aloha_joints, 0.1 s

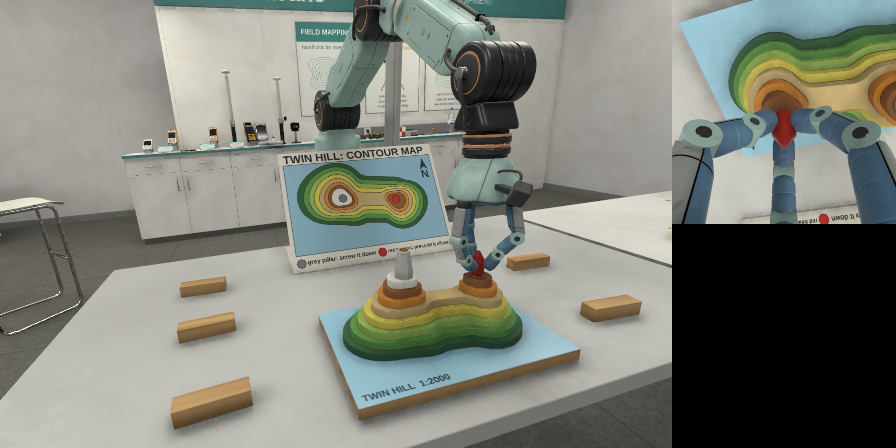R joints -1 54 65 0 57 136, 644 13 929, 0 0 -100, -70 -71 0, 13, tips 0 -14 146, 13 7 146, -13 7 146. Torso joints 322. Base. Camera 1024 -304 1128, -92 25 -28, 28 96 -5
[-0.020, 0.944, 1.134, -0.001, 0.993, 2.369, 0.09, 0.000, -0.014, 0.146, 0.013, 0.007, 0.146, -0.013, 0.007, 0.146, 0.322, 0.000, 0.000, 0.000]

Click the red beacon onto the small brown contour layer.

[-0.020, 0.926, 1.132, -0.001, 1.013, 2.370, 0.00, 0.000, 0.003, 0.137, -0.007, -0.006, 0.134, 0.007, -0.005, 0.134, 0.322, 0.000, 0.000, 0.000]
